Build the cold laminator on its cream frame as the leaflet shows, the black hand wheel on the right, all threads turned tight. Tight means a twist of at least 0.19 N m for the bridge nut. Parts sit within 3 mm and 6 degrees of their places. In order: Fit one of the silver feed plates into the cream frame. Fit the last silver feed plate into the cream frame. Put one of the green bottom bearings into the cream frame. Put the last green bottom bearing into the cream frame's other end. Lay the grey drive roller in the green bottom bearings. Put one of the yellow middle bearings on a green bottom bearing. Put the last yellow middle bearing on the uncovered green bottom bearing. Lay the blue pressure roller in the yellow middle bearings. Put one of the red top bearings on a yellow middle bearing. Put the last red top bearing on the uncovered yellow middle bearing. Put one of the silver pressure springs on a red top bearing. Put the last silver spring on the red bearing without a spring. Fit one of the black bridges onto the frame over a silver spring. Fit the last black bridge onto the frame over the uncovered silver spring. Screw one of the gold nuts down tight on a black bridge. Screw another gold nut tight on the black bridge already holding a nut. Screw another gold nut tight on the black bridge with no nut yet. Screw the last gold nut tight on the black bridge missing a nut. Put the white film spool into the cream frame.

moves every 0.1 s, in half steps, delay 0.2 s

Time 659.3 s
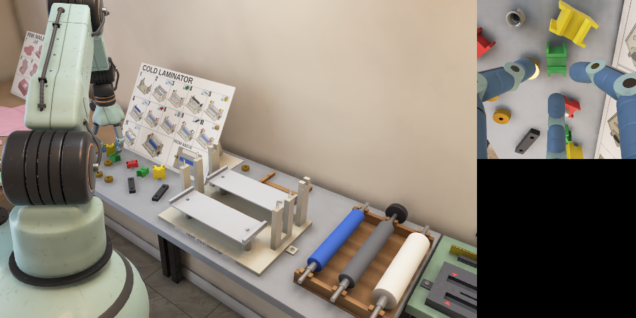C529 R399647532500600499595500530033t500474647i521512647m479512647e417531466

hold
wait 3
R500510500
R500520500
R502528500500498498500
R502534500
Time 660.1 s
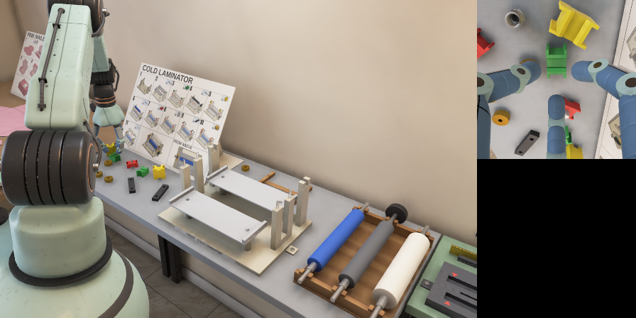C529 R399649532500600499595500530033t500475647i521512647m479512647e417532467

R500528500
R500520500
R500510500
hold
hold
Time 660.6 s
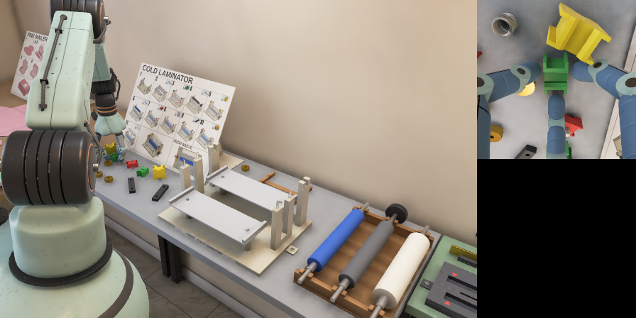C529 R400656532501600499595500531033t500475647i521512647m479512647e416536469

Rt500503501i497498501
hold
Rt500503501
Rt500505500i497498500
Rt500506499i497498500
Rt500506499i496498500
Rt500507499
